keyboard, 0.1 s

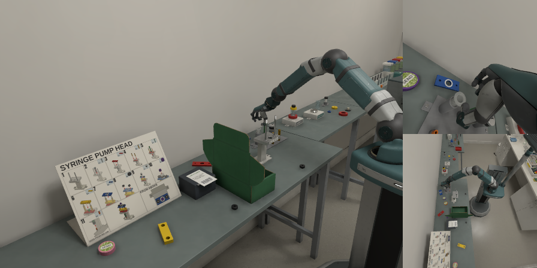R 290 639 1600, -4 100 6, -51 -7 86, 29, tips 16 17 107, 16 77 107, 6 43 74. Base. Camera 763, -2 39 92, 100 4 0

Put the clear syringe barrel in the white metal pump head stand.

> f9 x1
